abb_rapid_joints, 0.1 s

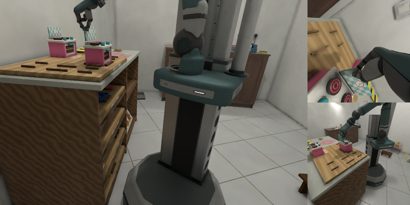R joints 80 -1 119 15 -32, 142 -502 996, -27 -29 -92, 57 -81 9, 0, tips 16 39 124, 16 53 125, 6 45 63. Torso joints 489. Base. Camera 708 282 1012, -78 -50 -39, -56 82 6
MoveAbsJ [80.1,-1.4,118.7,15.3,-32.1], vmax, fine, tool0;
g_MoveTo 0.0;
Set_thumb [16.0,39.5,123.9];
Set_index [16.5,52.9,125.1];
Set_middle [6.4,44.6,63.4];
Set_torso [488.5];
Set_base [0.0,0.0,0.0];

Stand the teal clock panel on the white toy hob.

MoveAbsJ [79.8,-1.2,118.8,15.2,-35.6], vmax, fine, tool0;
Set_thumb [21.4,66.3,110.9];
Set_index [21.6,29.3,112.9];
Set_middle [6.3,44.8,63.5];
